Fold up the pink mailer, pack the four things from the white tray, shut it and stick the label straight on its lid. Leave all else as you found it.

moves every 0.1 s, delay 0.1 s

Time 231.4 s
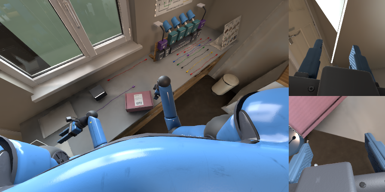C562 R529675350497597524537479590094e549653267 L363671262423510437552453429050e449654231

hold
L500499501
hold
hold
hold
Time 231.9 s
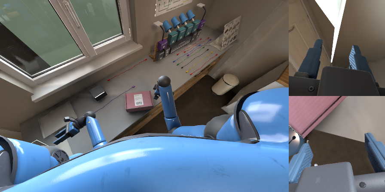C562 R529675350497597524538479590094e549653267 L360670261423504436555452432050e448654233

L487500490
L476501479500501501490
L473501476
L476501479500500500480
L482500484
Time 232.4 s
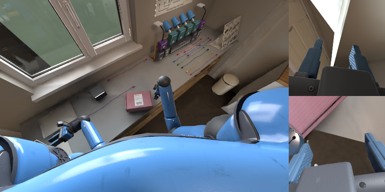C562 R529675350497597524537479590094e549653267 L351670253423503436555452431047e449654233

L488500489
L494500495
hold
hold
L500499500500501500470
hold
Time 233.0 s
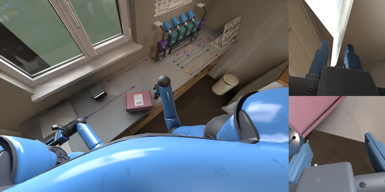C562 R529675350497597524537479590094e549653267 L346670249423503436555452432030e449654233

hold
hold
hold
hold
hold
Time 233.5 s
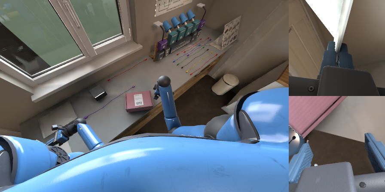C562 R529675350497597524537479590094e549653267 L346670249422503437554452431007e449654233

hold
hold
hold
B501498500
B504493500
B508486500
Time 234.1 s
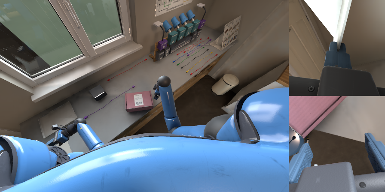C562 R529675350497597524537479590094e549653267 L346670249423502436555451432003e449654233

B512478501
B516471501
B520464501
B523459501
B526454501
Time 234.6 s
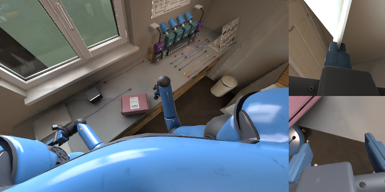C562 R529675350497597524537479590094e549653267 L346670250422502437554451432003e450654233

B528449501
B530445501
B532443501
B533441501
L501501501 B533439502
